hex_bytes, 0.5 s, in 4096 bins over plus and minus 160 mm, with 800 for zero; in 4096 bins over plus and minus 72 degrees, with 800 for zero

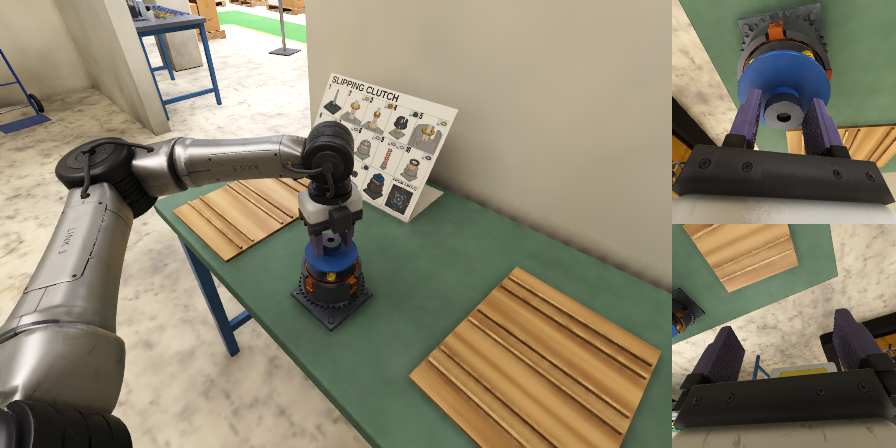R 320 179 109, 0 100 0, 52 0 -86, 94. L -9 408 429, 0 100 0, 90 0 43, 45. Base. Camera 571, 0 65 76, 100 0 0

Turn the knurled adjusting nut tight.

8008008008008008000008008008008008007F8FEF800800800
